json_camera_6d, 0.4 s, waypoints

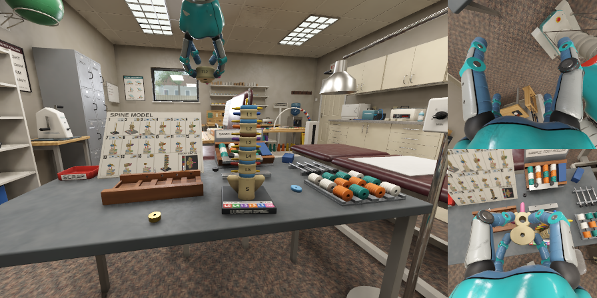R -44 -197 395, -3 49 87, 72 61 -32, 47, tips 0 -24 120, 21 0 119, 0 36 123, -36 0 123. L -358 -68 31, 0 98 19, 89 -9 44, 126, tips 0 73 123, 73 0 123, 0 -73 123, -73 0 123. Base. Head -27 11. Camera 247, 0 -98 -19
{"right": {"position": [-0.044, -0.197, 0.395], "rotation": [0.689, -0.621, 0.374, 0.725, 0.610, -0.321], "gripper": 0.047, "thumb": [0.000, -0.024, 0.120], "index": [0.021, 0.000, 0.119], "middle": [0.000, 0.036, 0.123], "ring": [-0.036, 0.000, 0.123]}, "left": {"position": [-0.358, -0.068, 0.031], "rotation": [-0.449, -0.171, 0.877, 0.893, -0.085, 0.441], "gripper": 0.126, "thumb": [0.000, 0.073, 0.123], "index": [0.073, 0.000, 0.123], "middle": [0.000, -0.073, 0.123], "ring": [-0.073, 0.000, 0.123]}, "base": [0.000, 0.000, 0.000], "head": [-0.466, 0.193]}

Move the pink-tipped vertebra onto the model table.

{"right": {"position": [-0.159, -0.112, 0.376], "rotation": [0.488, -0.658, 0.574, 0.826, 0.560, -0.060], "gripper": 0.033, "thumb": [0.000, -0.024, 0.120], "index": [0.021, 0.000, 0.119], "middle": [0.000, 0.022, 0.119], "ring": [-0.021, 0.000, 0.119]}, "left": {"position": [-0.358, -0.068, 0.031], "rotation": [-0.450, -0.171, 0.877, 0.893, -0.086, 0.441], "gripper": 0.126, "thumb": [0.000, 0.073, 0.123], "index": [0.073, 0.000, 0.123], "middle": [0.000, -0.073, 0.123], "ring": [-0.073, 0.000, 0.123]}, "base": [0.000, 0.000, 0.000], "head": [-0.466, 0.195]}
